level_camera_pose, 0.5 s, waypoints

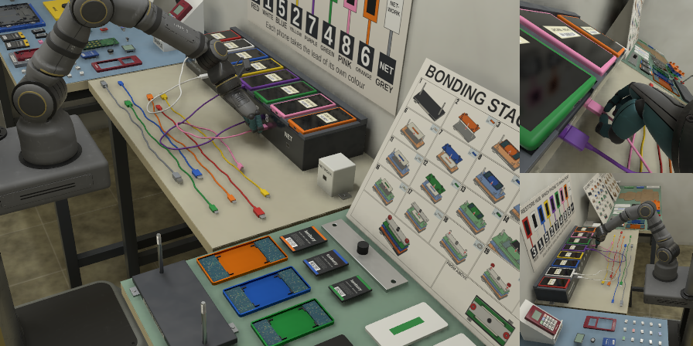R 4 772 1411, 26 95 14, 47 0 -88, 0, tips 14 30 90, 15 49 91, 6 36 59. Base. Camera 802, 1 54 84, 100 -2 0
R501693603526595514547500412000t500500500i500500500m500500500 B500500500

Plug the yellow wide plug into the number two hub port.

R501693603526595514547500412010t501493501i499507501m500501504
